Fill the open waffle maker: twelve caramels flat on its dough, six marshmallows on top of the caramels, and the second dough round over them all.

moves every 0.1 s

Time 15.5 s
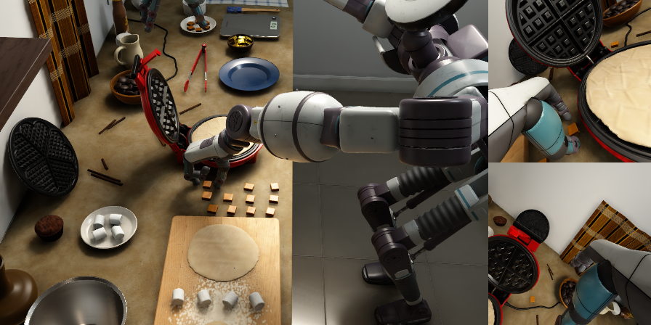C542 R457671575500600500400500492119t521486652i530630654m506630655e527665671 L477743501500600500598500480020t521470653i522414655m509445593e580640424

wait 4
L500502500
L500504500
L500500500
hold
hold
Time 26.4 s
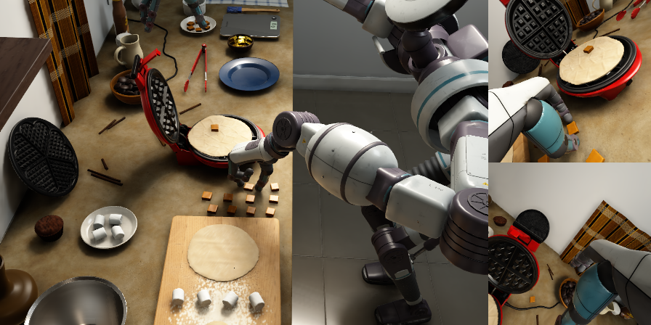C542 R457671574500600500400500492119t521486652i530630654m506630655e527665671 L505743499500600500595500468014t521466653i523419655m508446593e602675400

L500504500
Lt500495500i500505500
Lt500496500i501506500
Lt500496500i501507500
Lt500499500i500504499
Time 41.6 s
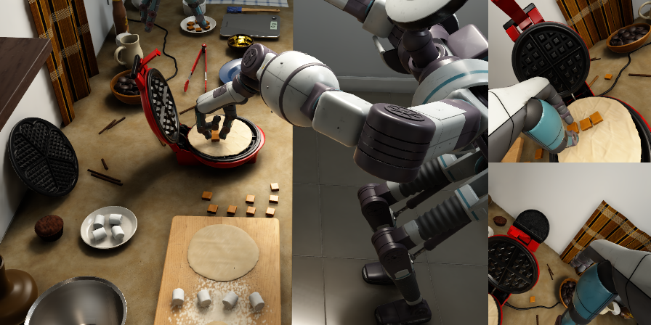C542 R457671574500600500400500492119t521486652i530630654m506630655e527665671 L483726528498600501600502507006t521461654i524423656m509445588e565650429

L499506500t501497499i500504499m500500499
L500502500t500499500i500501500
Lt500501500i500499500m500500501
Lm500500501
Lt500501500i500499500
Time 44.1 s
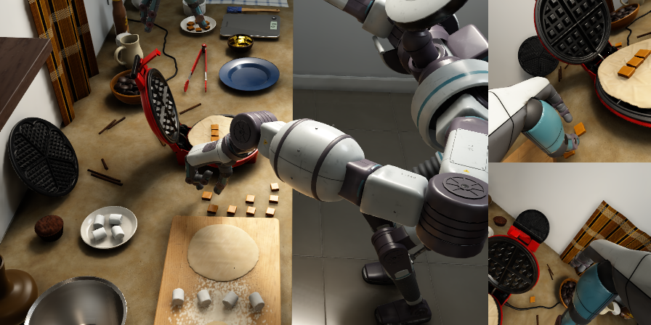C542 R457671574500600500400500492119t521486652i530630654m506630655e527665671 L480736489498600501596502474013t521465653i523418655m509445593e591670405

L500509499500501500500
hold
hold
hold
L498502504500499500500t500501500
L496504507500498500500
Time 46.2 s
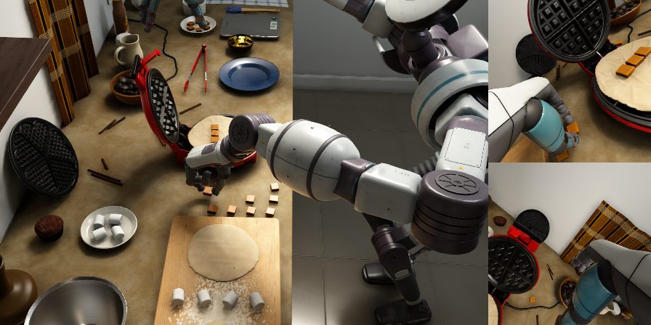C542 R457671574500600500400500492119t521486652i530630654m506630655e527665671 L479737492498600501597502476008t521463653i524424655m509445588e589670406

L508464522500495500500e495485507
L512464534500494500500
L516467544500493500500
L517473549500492500500
L518482552500492500500e475472526
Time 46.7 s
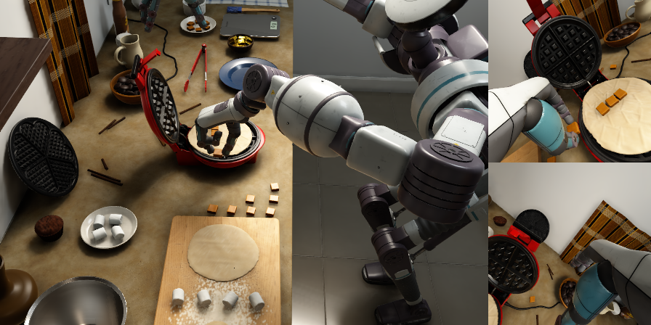C542 R457671575500600500400500492119t521486652i530630654m506630655e527665671 L486721511498600501599503488008t521463653i524424655m509445587e583658413

L518489553500492500500e471474530
L518495554500493500500e469475533
L517500553500493499500e468475537
L516505547500494499500e470481535
L512508538500496500500
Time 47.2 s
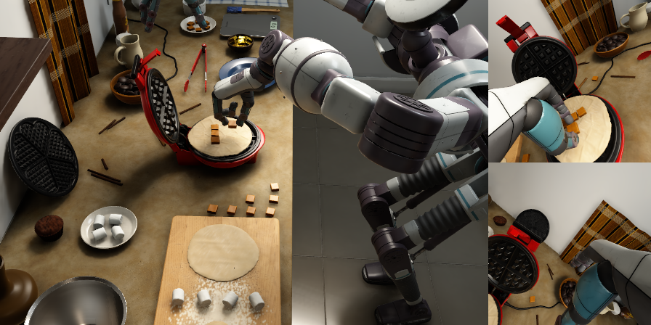C542 R457671575500600500400500492119t521486652i530630654m506630655e527665671 L495721537498600500600502501008t521463653i524424655m509445587e568646430

L508511523500498500500
L504512511
L501508503
hold
L500500500
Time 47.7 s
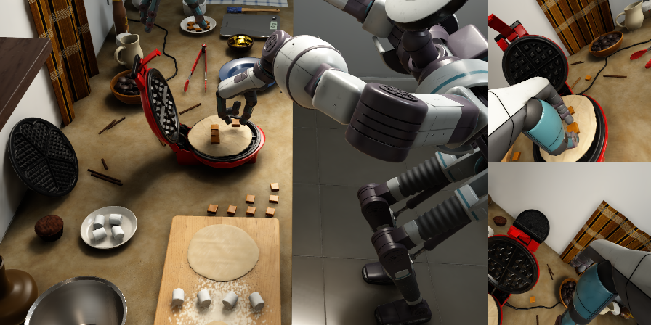C542 R457671574500600500400500492119t521486652i530630654m506630655e527665671 L496724541498600500600502502008t521463653i524424655m509445587e563644436

hold
L500500500500499500500
L499501499500496500500
L498503498500493500500
L498506499
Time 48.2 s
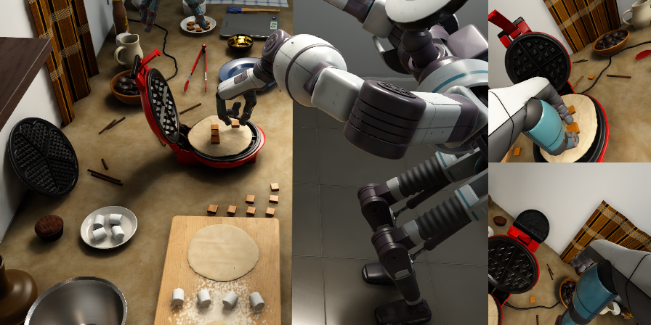C542 R457671574500600500400500492119t521486652i530630654m506630655e527665671 L496725541498600500600502507008t521463653i524424655m509445587e562643437

L499508500500498500500
L500507500
L500505500i500501500m500500499
L500503500t500499500m500500499
Lt500501500i500499500m500500501
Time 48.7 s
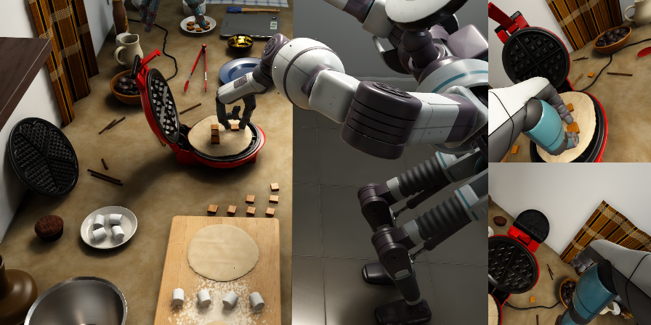C542 R457671575500600500400500492119t521486652i530630654m506630655e527665671 L496728541498600500600502509008t521463654i524423655m509445587e561644437

Lm500500501
Lt500501500i500499500
Lt500501500i500499500
Lt500503500i499497500
hold
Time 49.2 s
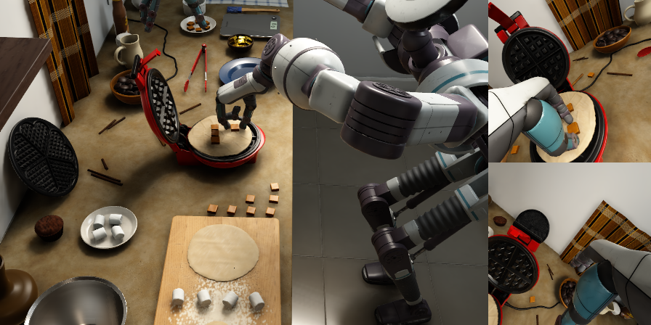C542 R457671575500600500400500492119t521486652i530630654m506630655e527665671 L496728541498600500600502509011t521465654i524422655m509445588e561644437

Lt500502500m500500502
Li500498500m500500503
L500499500t501499500
L500495500i500499500m500500503
L500489498t500499500
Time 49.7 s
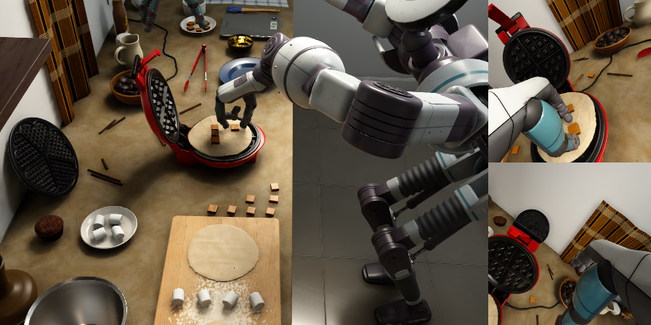C542 R457671575500600500400500492119t521486652i530630654m506630655e527665671 L496727541498600500600502509014t521466654i523419655m509446591e561644437

L502483491500501500500e512498490
L504481481500502500500m500500501e520502480
L507487465500504500500e530511466
L509496453500506500500e539520456
L510504446500507500500e544529452
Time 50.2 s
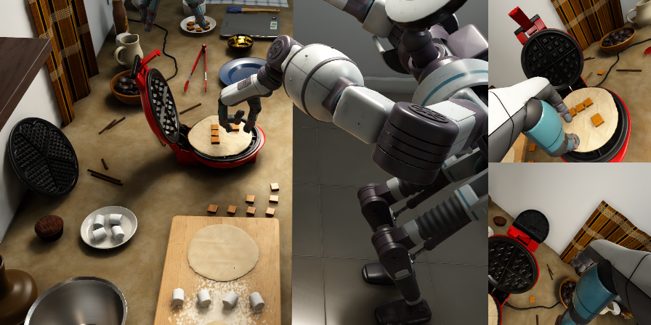C542 R457671575500600500400500492119t521486652i530630654m506630655e527665671 L499721526498600500600502502013t521466654i523419655m509446593e573647425

L510508446500507500500
L509511447500508500500
L509514449500508499500
L509517450500508499500
L509519451500507500500e545539472
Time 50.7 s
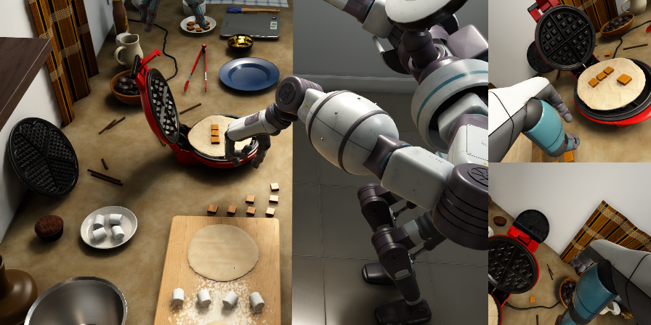C542 R457671575500600500400500492119t521486652i530630654m506630655e527665671 L504728499498600501599502488013t521466654i523419655m509446593e598664404

L508522458500505500500e538537478
L506523468500504500500
L503520482
L501516492499501500500
L500509499
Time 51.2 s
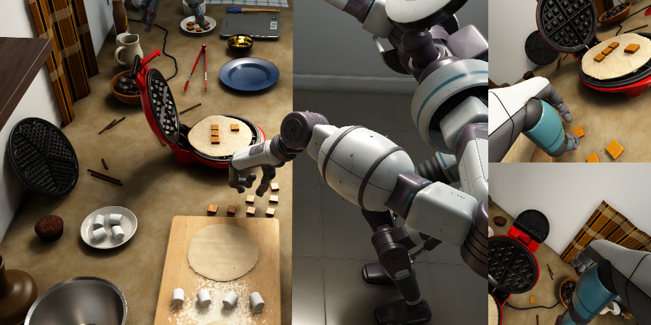C542 R457671575500600500400500492119t521486652i530630654m506630655e527665671 L506737487498600500598502483013t521466654i523419655m509446593e611677397

hold
hold
hold
L501506501500502500500
L502512502500503500500
L502514501
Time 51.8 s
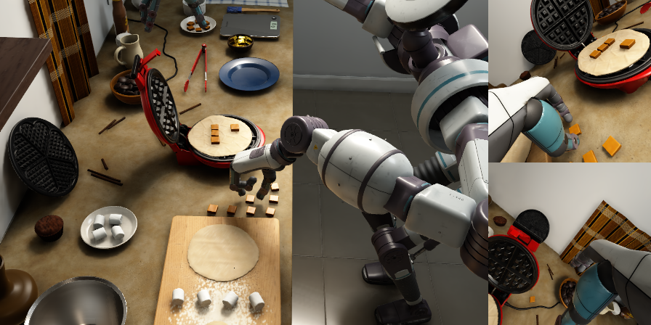C542 R457671575500600500400500492119t521486652i530630654m506630655e527665671 L506741488498600500598502480013t521466654i523419655m509446593e611678397

L501511501t500497500i500501500
L500507500t500494500i500504500
L500503500
Lt500494500i500505500
Lt500494499i500505500
